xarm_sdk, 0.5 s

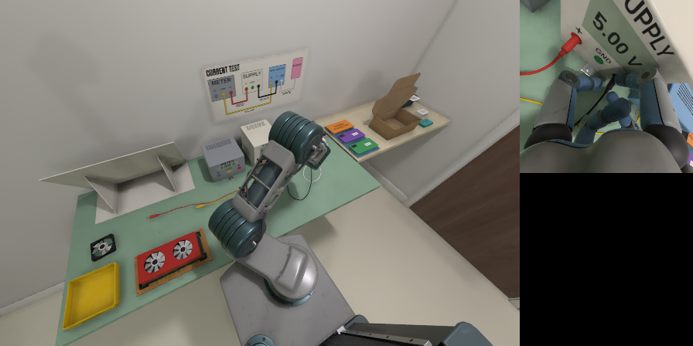R 526 -254 52, 65 -3 -76, -4 -100 0, 17, tips 0 -22 155, 32 0 157, 0 13 155, 24 0 99. Base. Head -28 51. Camera 7 128 736, 55 -29 -78, -46 -89 0
arm.set_servo_cartesian([526.0, -253.5, 52.3, 179.9, -40.9, -2.0])
arm.set_gripper_position(89)
arm.move_thumb(0.0, -22.5, 155.3)
arm.move_index(32.1, 0.0, 157.4)
arm.move_middle(0.0, 13.4, 155.2)
arm.move_ring(23.9, 0.0, 98.9)
base.move(0.0, 0.0, 0.0)
head.move(-27.6, 51.4)

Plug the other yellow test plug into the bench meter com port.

arm.set_servo_cartesian([526.1, -253.9, 52.4, 179.9, -40.9, -2.0])
arm.set_gripper_position(134)
arm.move_thumb(0.0, -22.5, 157.3)
arm.move_index(32.5, 0.0, 157.3)
arm.move_middle(0.0, 22.3, 157.5)
arm.move_ring(24.0, 0.0, 98.6)
base.move(-0.1, 0.0, 0.0)
head.move(-27.5, 51.4)
